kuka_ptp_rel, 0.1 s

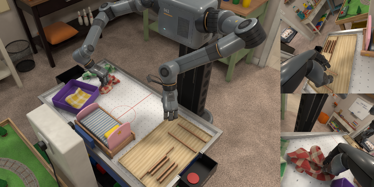R joints 35 66 -47 96 109 -79 -90, 471 -261 49, -1 0 -100, -45 89 1, 0, tips 17 37 125, 24 53 125, 6 53 127, -13 48 121. L joints 104 78 -125 133 63 -68 132, 488 241 150, -13 -16 -98, -62 -76 21, 24, tips 17 -26 124, 25 -67 125, 6 -67 125, -14 -68 121. Torso joints 630. Base. Camera 1137 750 1070, -50 -52 -69, -70 72 -4

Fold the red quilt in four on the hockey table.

R: PTP_REL {A1 0.05, A2 0.12, A3 0.08, A4 0.15, A5 0.10, A6 -0.07, A7 0.11}
R: GRIP(0.1)
L: GRIP(24.6)
